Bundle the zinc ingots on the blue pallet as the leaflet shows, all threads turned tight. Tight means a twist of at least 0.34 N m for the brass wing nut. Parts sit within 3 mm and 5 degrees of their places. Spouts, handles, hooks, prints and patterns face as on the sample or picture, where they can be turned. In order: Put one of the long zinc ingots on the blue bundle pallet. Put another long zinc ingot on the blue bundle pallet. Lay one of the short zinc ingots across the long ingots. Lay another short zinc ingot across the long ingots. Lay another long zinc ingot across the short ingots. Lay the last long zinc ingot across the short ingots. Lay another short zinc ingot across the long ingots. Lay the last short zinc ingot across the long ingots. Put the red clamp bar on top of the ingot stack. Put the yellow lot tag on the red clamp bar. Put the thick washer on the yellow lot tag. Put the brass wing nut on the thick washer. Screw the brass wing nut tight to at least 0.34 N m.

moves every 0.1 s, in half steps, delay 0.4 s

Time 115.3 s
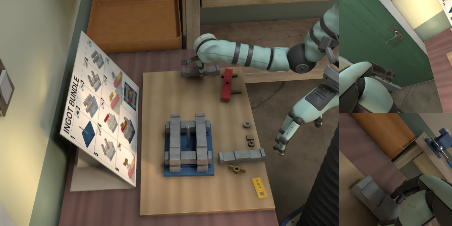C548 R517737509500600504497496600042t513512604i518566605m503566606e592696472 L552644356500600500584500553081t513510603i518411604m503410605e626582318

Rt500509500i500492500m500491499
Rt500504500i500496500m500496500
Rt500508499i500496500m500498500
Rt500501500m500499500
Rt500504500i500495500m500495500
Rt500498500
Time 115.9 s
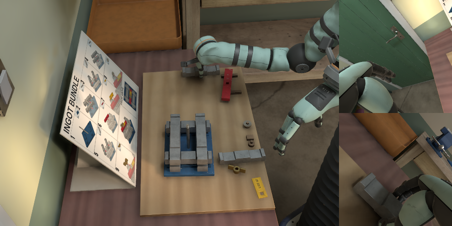C548 R517737509500600503497497600030t513519604i518561605m503561605e592696472 L552644356500600500584500553081t513510603i518411604m503410605e626582318

Rt500501500i500499500m500499500
Rt501512498i499494499m500498499
Rt502523494i499489497m500495498
Rt502528490i499484495m500492497
hold
R503494501t502527490i500482494m501489496
R503480501
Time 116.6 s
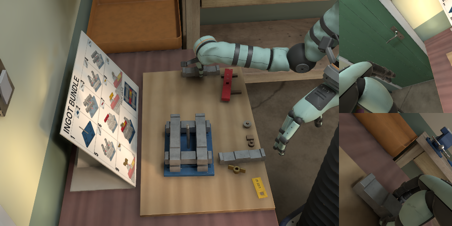C548 R517737509500600503497497600025t513521604i517558605m503559605e592696472 L552644356500600500584500553081t513510603i518411604m503410605e626582318

R504464498
R501450488500492500500t503525491i499483495m500490497
R500440478500482500500t503524492i498484495
R499450467500472500500t503523492i498485495m500491497
R497466459500466500500t502522493i499486496e522504512
R496474457500464500500t502520494i500487496m500492497
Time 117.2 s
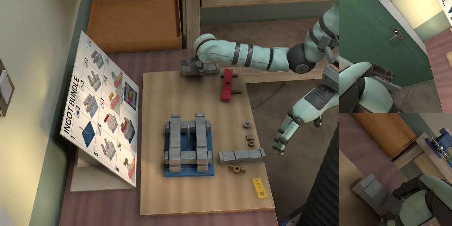C548 R516733509500600503496497600024t513521604i519558605m504559605e592696471 L552644356500600500584500553081t513510603i518411604m503410605e626582318

R497478459500462500500
R496482457500462500500t501519494i499488496m500493497
R495480455500462500500
R498480456498462501500
R498480456498462501500t502521493i499487496m500492497
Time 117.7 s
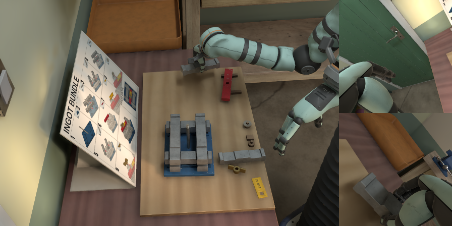C548 R515724498499600503463497593025t513520605i518558605m504558605e598697472 L552644356500600500584500553081t513510603i518411604m503410605e626582318

R496480457500462500500t502524492i499485495m500491497e508496525
R496480457500462500500t502525491i499484495
R496480457498464501500
R496480457498464501500i500484495
R499480458500462500500
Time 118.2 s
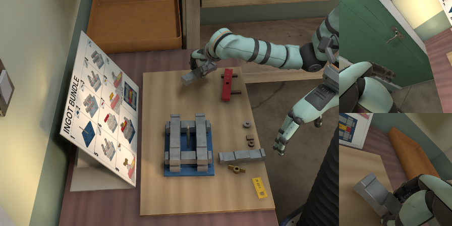C548 R513720487498600503435497576025t513521604i518558605m504558605e602697477 L552644356500600500584500553081t513510603i518411604m503410605e626582318

R496480457500462500500
R496480457498462501500
R496480457498462501500t501524492i499485495e491488527
R496480457500464500500e487488527
R497480459500464500500t501523493i500485496
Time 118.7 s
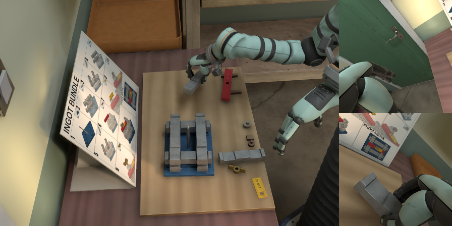C548 R512717475498600502412497547024t513521604i518558605m503558605e602696482 L552644356500600500584500553081t513510603i518411604m503410605e626582318

R496478457498462501500t502522493i500486496m500492497
R496478457498462501500
R496480457500462500500t502522493i499487496
R496480457500462500500t501521493
R496478457498462501500
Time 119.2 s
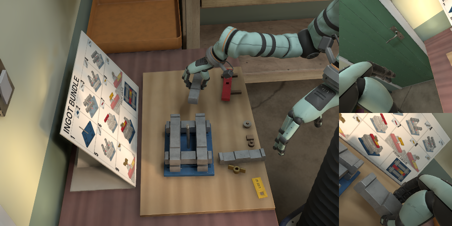C548 R510714463497600501401497513025t513521605i518558605m503558605e599693488 L552644356500600500584500553081t513510603i518411604m503410605e626582318

R496478457498464501500
R496480457500464500500
R497480459500462500500
R496478457498462501500
R496480457500462500500
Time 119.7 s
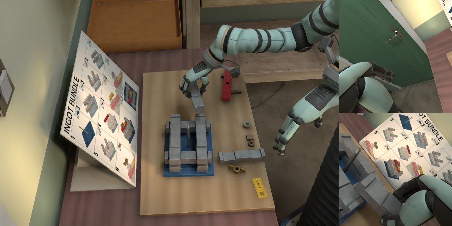C548 R508710451497600500403497476025t513520604i517558605m503558605e593689491 L552644356500600500584500553081t513510603i518411604m503410605e626582318

R498480456500462500500
R496480457498464501500
R496478457498462501500
R497478459500462500500
R498480456500462500500
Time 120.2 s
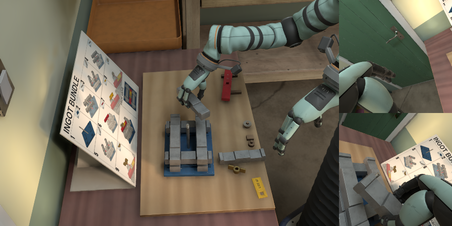C548 R506706438497600499420497440025t512520604i517558605m503558605e584684492 L552644356500600500584500553081t513510603i518411604m503410605e626582318

R496480457500464500500e463486472
R496478457500464500500
R498480456500462500500
R498484456498462501500
R496488457498462501500
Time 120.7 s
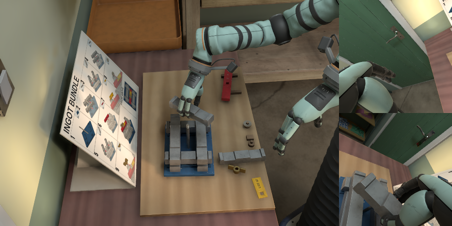C548 R505703427498600498443497418025t512520604i517558605m503558605e574680487 L552644356500600500584500554081t513510603i518411604m503410605e626582318

R496494457500462500500
R497508459500464500500
R500534464500470500500
R502556472500478500500
R502556486
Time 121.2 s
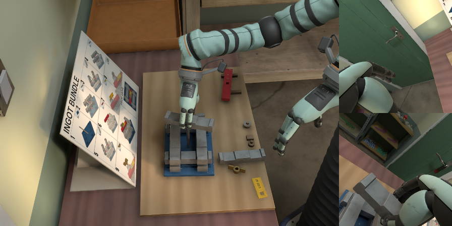C548 R503701415499600497477497403025t512520604i517558605m503558605e564675477 L552644356500600500584500553081t513510603i518411604m503410605e626582318

R503542496499498503500
R505518502
R505500502
hold
hold
